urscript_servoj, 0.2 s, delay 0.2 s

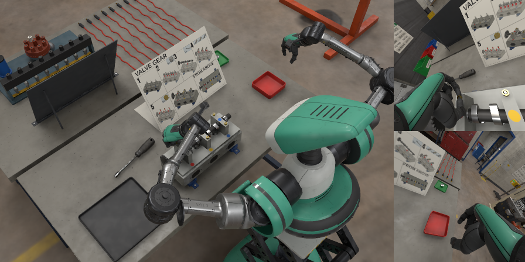R joints 121 87 -87 114 -103 86 -140, 472 -400 252, -1 0 -100, 97 -26 -1, 22, tips 15 21 124, 16 72 125, 6 44 74, -10 40 66, -21 39 60. L joints 127 56 -111 124 69 -86 94, 488 197 154, 0 -1 -100, -89 -45 1, 0, tips 17 -35 106, 20 -56 108, 7 -45 63, -10 -43 56, -22 -42 51. Torso joints 226. Base. Camera -257 697 1404, 47 -38 -80, -65 -76 -2
servoj([2.1167, 1.5127, -1.5143, 1.9862, -1.7892, 1.4964, -2.4389]) # right
rq_move(196) # right
set_thumb([0.015, 0.021, 0.124]) # right
set_index([0.016, 0.072, 0.125]) # right
set_middle([0.006, 0.044, 0.074]) # right
set_ring([-0.010, 0.040, 0.066]) # right
set_little([-0.021, 0.039, 0.060]) # right
servoj([2.2236, 0.9764, -1.9346, 2.1592, 1.1980, -1.4941, 1.6450]) # left
rq_move(255) # left
set_thumb([0.017, -0.035, 0.106]) # left
set_index([0.020, -0.056, 0.108]) # left
set_middle([0.007, -0.045, 0.063]) # left
set_ring([-0.010, -0.043, 0.056]) # left
set_little([-0.022, -0.042, 0.051]) # left
set_torso([0.226])
set_base([0.000, 0.000, 0.0000])

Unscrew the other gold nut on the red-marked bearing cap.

servoj([2.1181, 1.5140, -1.5132, 1.9848, -1.7872, 1.4971, -2.4416]) # right
set_index([0.016, 0.073, 0.125]) # right
servoj([2.2674, 0.6061, -2.0404, 1.8424, 1.5759, -1.8462, 2.4545]) # left
set_thumb([0.018, -0.042, 0.103]) # left
set_index([0.021, -0.048, 0.104]) # left
set_ring([-0.010, -0.044, 0.055]) # left
